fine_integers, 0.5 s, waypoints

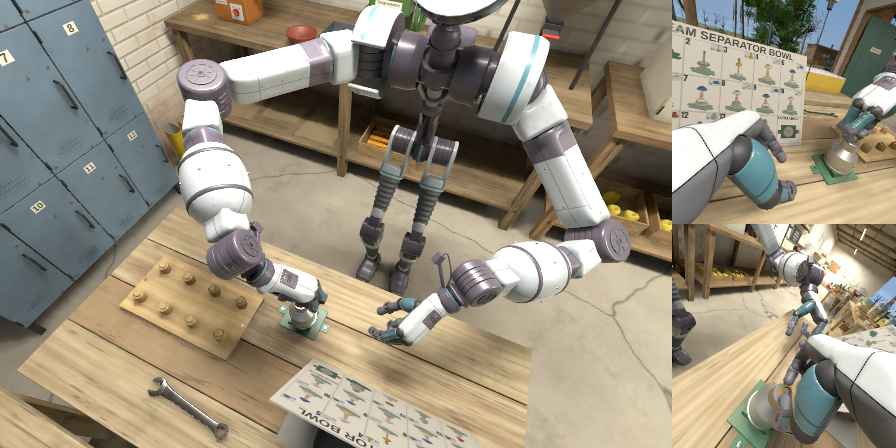R 723 -117 114, -1 0 -100, -20 98 0, 6, tips 24 39 133, 26 77 135, 9 55 93. L 679 81 94, -1 -70 -71, -100 1 0, 19, tips 21 -30 153, 22 -85 155, 9 -54 93. Base. Camera 1013 90 899, -56 -23 -79, -40 92 2
72265,-11705,11391,3087,-31194,63,616,2389,3933,13321,2632,7714,13538,883,5465,9263,67881,8072,9369,17528,-17742,7160,1914,2108,-3030,15319,2243,-8541,15490,877,-5427,9272,0,0,0

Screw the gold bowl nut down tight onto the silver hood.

72360,-11839,11335,-1967,-31254,71,396,2388,4250,13330,2672,7595,13445,883,5466,9275,67891,8028,9334,17531,-17739,7154,1913,2120,-3024,15321,2221,-8515,15483,875,-5425,9281,2,-6,1
